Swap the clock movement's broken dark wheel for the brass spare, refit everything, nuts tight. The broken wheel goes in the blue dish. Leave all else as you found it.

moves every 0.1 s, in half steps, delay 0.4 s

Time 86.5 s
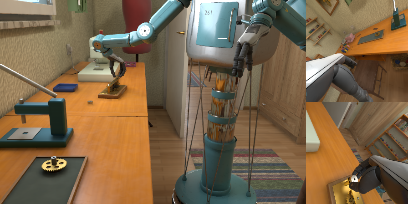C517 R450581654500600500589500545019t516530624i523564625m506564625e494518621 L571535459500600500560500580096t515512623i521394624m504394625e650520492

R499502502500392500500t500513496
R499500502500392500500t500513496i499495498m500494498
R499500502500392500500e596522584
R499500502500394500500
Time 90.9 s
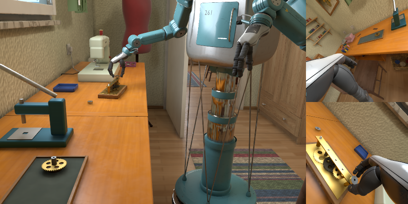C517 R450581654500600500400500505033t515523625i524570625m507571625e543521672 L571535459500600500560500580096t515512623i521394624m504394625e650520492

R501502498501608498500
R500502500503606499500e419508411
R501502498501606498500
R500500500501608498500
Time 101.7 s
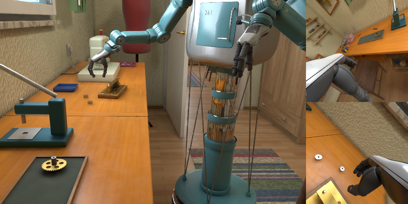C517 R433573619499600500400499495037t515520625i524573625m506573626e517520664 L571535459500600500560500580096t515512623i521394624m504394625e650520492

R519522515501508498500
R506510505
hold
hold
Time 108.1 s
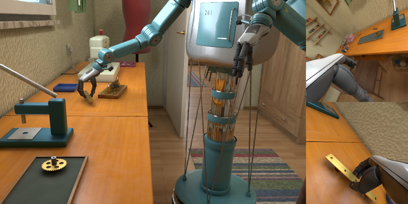C517 R420596591500600501408500461017t515531624i524563625m506563625e500521635 L571535459500600500560500580096t515512623i521394624m504394625e650520492

R500500500t500509498i499495499m500495498
Rt500503499i500498499m500498499
Rt500499500i500501500m500501500
Rt500499500i500502500m500502500
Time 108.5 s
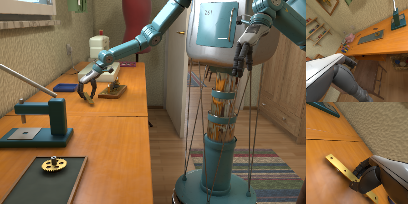C517 R420597591500600501408500461017t515531624i524563625m506563625e500521634 L571535459500600500560500580096t515512623i521394624m504394625e650520492

Rt500499500i500502500m500502500
Rt500498500i500503500m500503500
Rt500494500i500506500m500506500
Rt500493500i500506500m500506500
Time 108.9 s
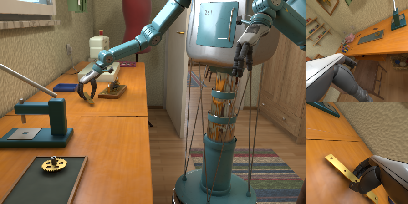C517 R420597590500600501408500461021t515529624i524565625m506565625e500521634 L571535459500600500560500580096t515512623i521394624m504394625e650520492

Rm500505500
Ri500502500
Ri500501500
Rt500499500
hold
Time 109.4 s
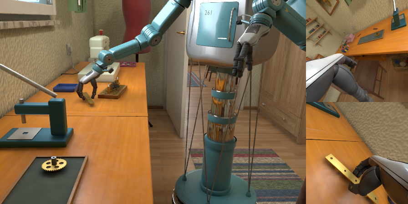C517 R420597590500600501408500461034t515523624i524571625m506572625e500521634 L571535459500600500560500580096t515512623i521394624m504394625e650520492

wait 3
R500496500
R500474500
R502446501
R501416503
R506404511498504499500t500503500i500498500m500498500
R519416535498510499500t500505500i500496500m500495500
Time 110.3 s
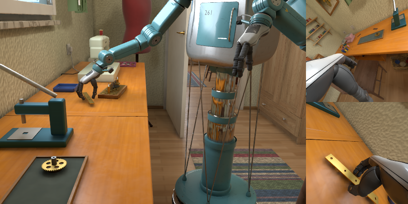C517 R420597591500600501408500461036t515521624i524572625m506573625e500521635 L571535459500600500560500580096t515512623i521394624m504394625e650520492

R536440562501518498500t500504500
R548468583501524498500i500499500m500499500
R553490592500528500500t501507499i500497500m500498499
R553500596500528500500t500501500i500500501m500499500
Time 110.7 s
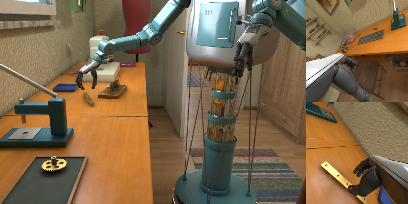C517 R421580592499600500407499462034t515522624i524571625m506572625e502520646 L571535459500600500560500580096t515512623i521394624m504394625e650520492

R553502596501528498500t500505499i500498500m500497500
R553500596501530498500t500497501i500501500m500500501e565490560
R555502597500530500500i500499500
R553506596500528500500
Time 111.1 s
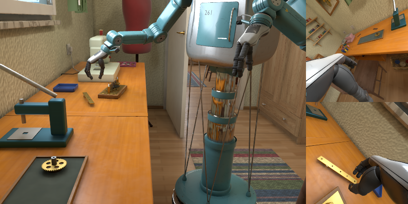C517 R430574609499600500402499479025t515528624i524568625m506568625e513519662 L571535459500600500560500580096t515512623i521394624m504394625e650520492

R550512588500526500500
R537524565501518498500
R521534540503512499500
R508526517i500501500
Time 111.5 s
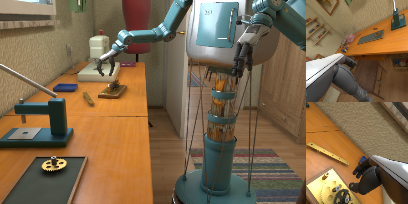C517 R442574629499600500400499499026t515527625i524568626m506567625e528517673 L571535459500600500560500580096t515512623i521394624m504394625e650520492

hold
R500500500500500500500
hold
hold
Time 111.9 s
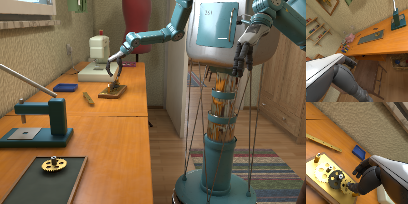C517 R448578641500600500401500511026t515526625i524567626m506567625e535517675 L571535459500600500560500580096t515512623i521394624m504394625e650520492

R500512500t500503499i500498499m500499499
R500522500t500508498i500496499m500497499
R500526500t500503500i500499500m500499500
R499522502t500505499i500498500m500497500
R500522500t501508498i499496499m500496499
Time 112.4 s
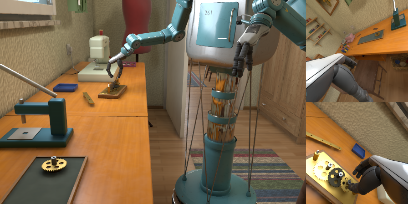C517 R448579642500600501401500512027t515526625i524568626m506567625e536518674 L571535459500600500560500580096t515512623i521394624m504394625e650520492

R500520500t500498500i500499500m500499500
R500512500
Rt499493502m500502501
hold
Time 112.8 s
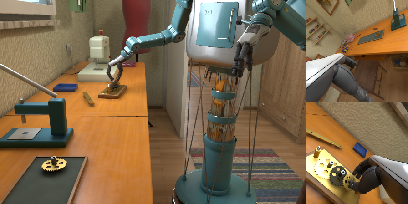C517 R448584642500600501401500512018t516532624i524565625m506565625e536520672 L571535459500600500560500580096t515512623i521394624m504394625e650520492

Rt500501500i500498500m500498500
Rt500506500i500496500m500495500
Ri500496500
Rt500505500i500496500m500495500
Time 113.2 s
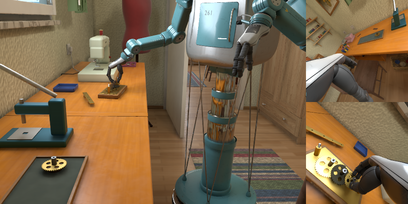C517 R448586642500600501401500512021t515528625i524565625m506565625e536520672 L571535459500600500560500580096t515512623i521394624m504394625e650520492

Rt500505500i500496500m500495500
Rt500500499i500496500m500495500
Rt500499500i500495500m500495500
R500502500t500501500i500499500m500499500
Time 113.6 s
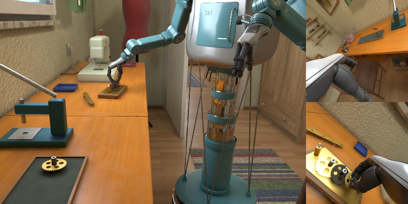C517 R448586642500600501401500512012t515533625i524560625m506560625e536520672 L571535459500600500560500580096t515512623i521394624m504394625e650520492

Rt501508498i499499499m500499499
Rt501514496i499498498m500498498
R500500500t501516495i499495498m499495497
Rt501513496i499494498
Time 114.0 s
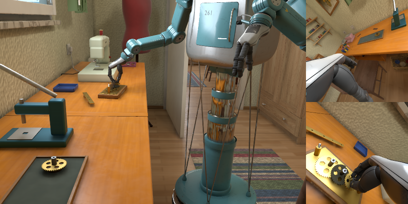C517 R448586642500600501401500512008t515532625i524557626m506555626e536520672 L571535459500600500560500580096t515512623i521394624m504394625e650520492

hold
hold
R498486499
R498474499
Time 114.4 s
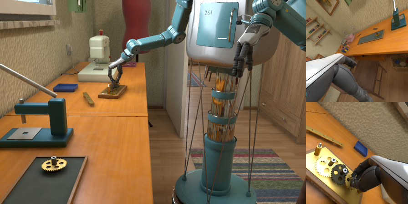C517 R449587642500600501401500512005t515536624i524558625m506555625e536520672 L571535459500600500560500580096t515512623i521394624m504394625e650520492

R498466499
R498466499
R500466500
R500468500
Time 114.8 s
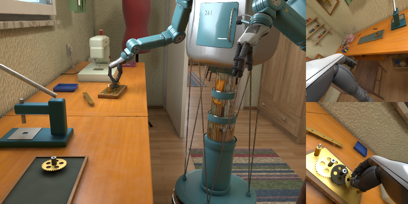C517 R448584642500600501401500512005t515536624i524557625m506554624e536520672 L571535459500600500560500580096t515512623i521394624m504394625e650520492

R499468502e495484515
R499470502
R500482500
hold
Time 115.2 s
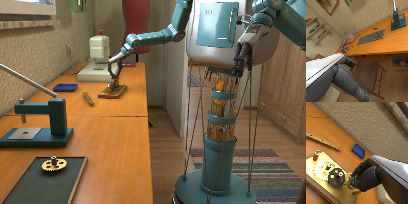C517 R448577642500600500401500512004t515537624i524558625m506554624e536518675 L571535459500600500560500580096t515512623i521394624m504394625e650520492

R500498500
hold
hold
R485482500
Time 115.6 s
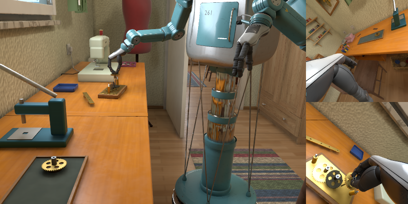C517 R448573642500600500401500512004t515537624i524558625m506554624e535516676 L571535459500600500560500580096t515512623i521394624m504394625e650520492

R465468500
R435474499
R408490500i498493497
R393498500
R393506500
R410534499
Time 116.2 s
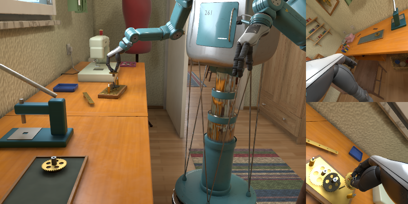C517 R445570642500600501401500512004t515537624i524558625m506554624e532515677 L571535459500600500560500580096t515512623i521394624m504394625e650520492

R432564500
R462584501
R487588499
R501572498
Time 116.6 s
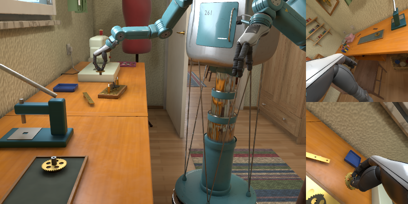C517 R422570642500600500401500512004t515537624i523558625m506554624e511513668 L571535459500600500560500580096t515512623i521394624m504394625e650520492

R503550499t500511496m501497499
R503532499
R503522499
hold
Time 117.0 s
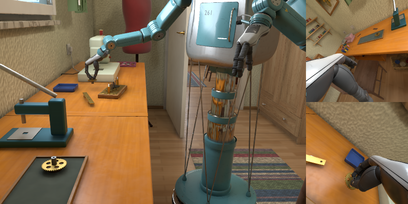C517 R415587642500600500401500512004t515537624i523558625m506554624e506517658 L571535459500600500560500580096t515512623i521394624m504394625e650520492

hold
hold
R500500500t500506498i500496499m500498499
Rt500500501i500499500m500499500
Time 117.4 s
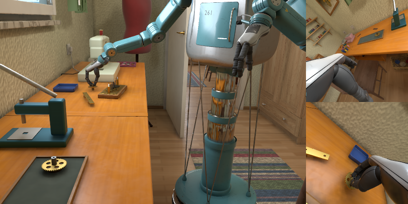C517 R416593642500600500401500512005t515537624i523558625m507555625e506519655 L571535459500600500560500580096t515512623i521394624m504394625e650520492

Rt500499500i500501500m500501500
Rt500499500i499502500m500502500
Rt500499499i500503500m500503500
Rt500498500i500503500m500503500
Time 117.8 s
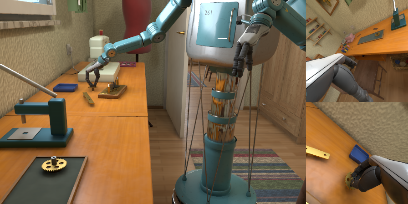C517 R416593642500600501401500512006t515536624i524558625m507555625e506519655 L571535459500600500560500580096t515512623i521394624m504394625e650520492

Rt500491500i500509500m500511500
Ri500507500
Rt500494500i500504500
Ri500501500
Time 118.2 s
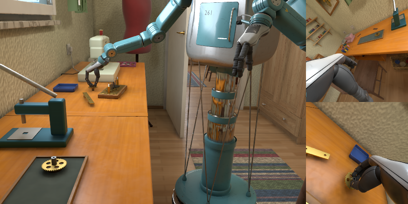C517 R416593642500600501401500512011t515534624i524561625m507558625e506519655 L571535459500600500560500580096t515512623i521394624m504394625e650520492

hold
Rt501500500
hold
hold
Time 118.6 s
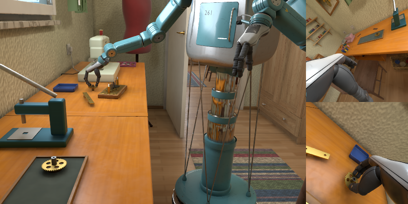C517 R416593642500600501401500512027t515526624i523568625m507568625e506519655 L571535459500600500560500580096t515512623i521394624m504394625e650520492

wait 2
R500488500
R500464500
R503440499
R511422496
R531424490
R559444480e542490549
R581470475
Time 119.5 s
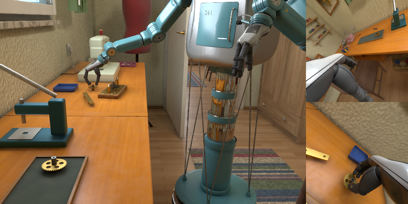C517 R415588642500600501401500512027t515526624i523568625m507568625e507517659 L571535459500600500560500580096t515512623i521394624m504394625e650520492

R591488473
R592502471
R590512470
R574522476
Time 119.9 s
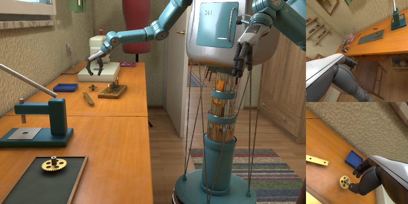C517 R424574639499600501401499512027t515526624i523568625m507568625e515515669 L571535459500600500560500580096t515512623i521394624m504394625e650520492

R549532484
R523530493
hold
hold
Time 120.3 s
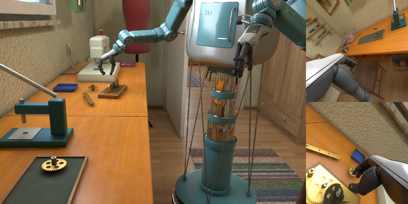C517 R442575633499600501401499512027t515526624i523568625m507568625e529519671 L571535459500600500560500580096t515512623i521394624m504394625e650520492

R500500500
hold
R500504500t500502500i500498500m500497500
R500514500i500499500m500499500
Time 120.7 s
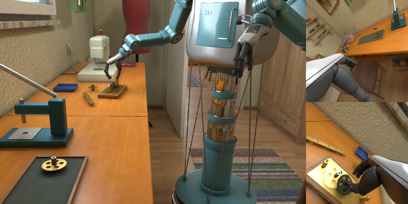C517 R447579632500600501401500512027t515526624i523568625m507568625e532520670 L571535459500600500560500580096t515512623i521394624m504394625e650520492

R501524498t500507499i500497500m499497499
R500528500t499500500i500501500m499500500
R500526500t500504499i500498499m500497499
R500526500t500498500i500499500m500499500
R501524498t500502500
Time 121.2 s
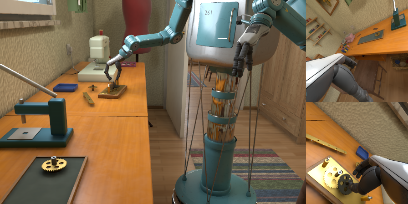C517 R447582632500600501401500512023t515528624i523566625m507566625e532521669 L571535459500600500560500580096t515512623i521394624m504394625e650520492

R500516500t501507499i500497500m500498500
Rt501512497i499495499m500496499
Rt500497501i500501501m500501501
Rt499495501i501500501m500499501
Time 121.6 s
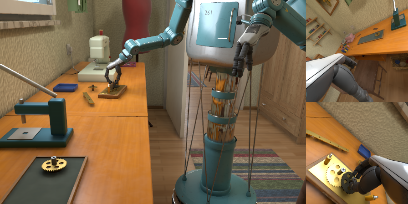C517 R447588632500600501401500512020t515530624i523565625m506564625e532523667 L571535459500600500560500580096t515512623i521394624m504394625e650520492

Ri501497501m500497501
Ri500494500
Ri500494500m500495500
Ri500494499m500495500
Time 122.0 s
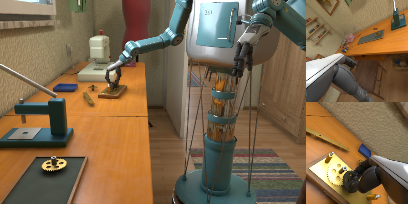C517 R447588632500600501401500512017t515532624i523564626m506563625e532523667 L571535459500600500560500580096t515512623i521394624m504394625e650520492

Ri500494499m500495500
Ri500494500m500495500
Ri499500500m500495500
Rt500504500i499499499m500499499
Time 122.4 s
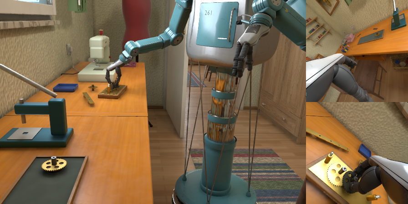C517 R447588632500600501401500512013t515530624i524557626m506558625e532523667 L571535459500600500560500580096t515512623i521394624m504394625e650520492

Rt501508498i499497497m500497497
Rt501512496i499494497m500496496
Rt501511497m499495497
Ri498493498m499495498
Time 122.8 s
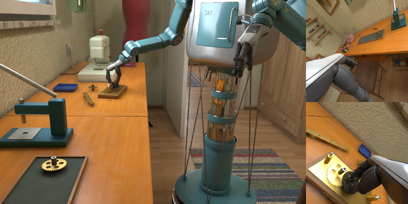C517 R447588632500600501401500512009t515530624i524555626m506554626e532523667 L571535459500600500560500580096t515512623i521394624m504394625e650520492

hold
hold
Ri498492497
hold
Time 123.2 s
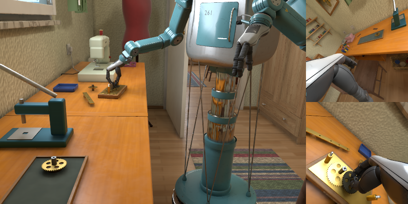C517 R447588632500600501401500512005t515534623i524555625m506553624e532523667 L571535459500600500560500580096t515512623i521394624m504394625e650520492

hold
R500486500
R500474500
R500466500
R500466500e494486517
R500466500
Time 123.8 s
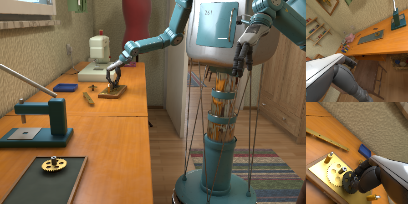C517 R447588632500600501401500512005t515534624i524555625m506553624e532523667 L571535459500600500560500580096t515512623i521394624m504394625e650520492

R500468500
R500468500
R502470501
R500480500
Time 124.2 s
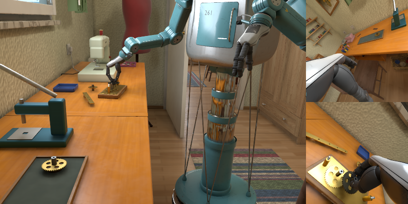C517 R447581632500600501401500512005t515534624i524555625m506553624e531520670 L571535459500600500560500580096t515512623i521394624m504394625e650520492

hold
hold
hold
R500486500
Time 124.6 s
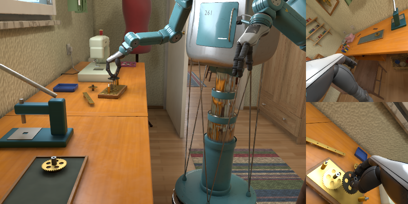C517 R447575632500600501401500512005t515534624i524554625m506553624e531519672 L571535459500600500560500580096t515512623i521394624m504394625e650520492

R500472500
R500468500
R503472499
R502484501m500497499
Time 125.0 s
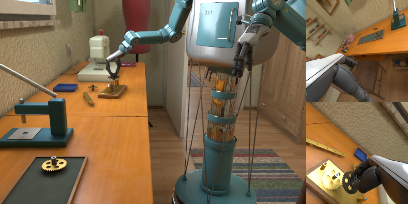C517 R447575632500600501401500512005t515534624i524554625m506553624e531519672 L571535459500600500560500580096t515512623i521394624m504394625e650520492

R500494500
hold
hold
B500497502
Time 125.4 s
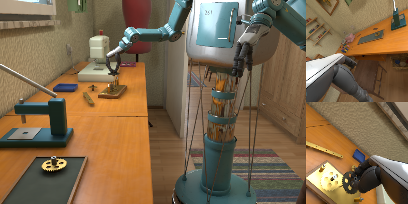C517 R447569632500600500401499512005t515534624i524554625m506553624e530517673 L571535459500600500560500580096t515512623i521394624m504394625e650520492

B500486510
B501471521
B502456531
B503447538
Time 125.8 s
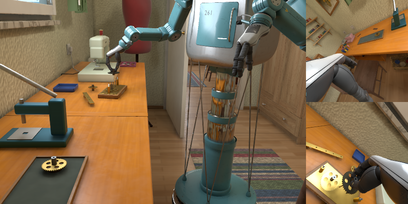C517 R447568632500600501401500512005t515534624i524554625m506553625e530517674 L571535459500600500560500580096t515512623i521394624m504394625e650520492

B503443541
B503444540
B503450536
B502461529
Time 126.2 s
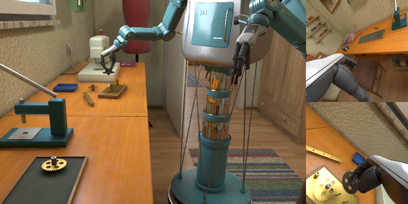C517 R434568631500600501400500505005t515534624i524554625m506553625e510517680 L571535467500600500554500584096t515512623i521394624m504394625e645520509

B501475519
B501490508
hold
R503496497t500510497
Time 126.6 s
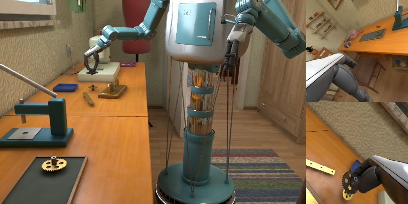C517 R413569629500600500400500493005t515534624i524554625m506553625e485517685 L567535482500600500544500590096t515512623i521394624m504394625e637520531

hold
hold
hold
hold
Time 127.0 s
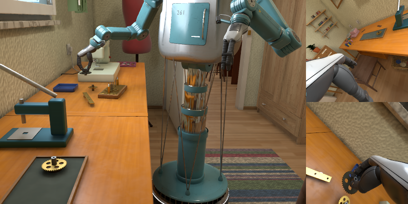C517 R409568627500600501400500491005t515534624i524554625m506553625e482517685 L567535484500600500541500591096t515512623i521394624m504394625e636520533

R478498510
R453496521500502500500
R428494529500504500500
R415494534500504500500
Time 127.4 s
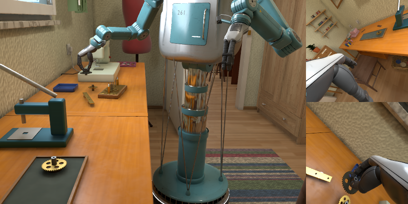C517 R409568627500600500400500491005t514534624i524554625m506553625e482517685 L567535484500600500541500591096t515512623i521394624m504394625e636520533

R408494540500504500500
R408494540499504502500
R410506539499504502500
R420524537500504500500
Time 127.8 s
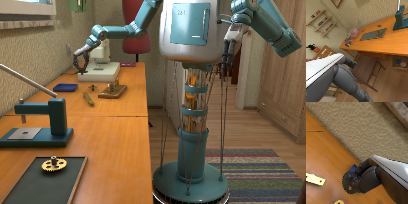C517 R398568632500600501400500493005t514534624i524554625m506553625e474515684 L567535484500600500541500591096t515512623i521394624m504394625e636520533

R445554526
R473576512
R492574503
R500556500
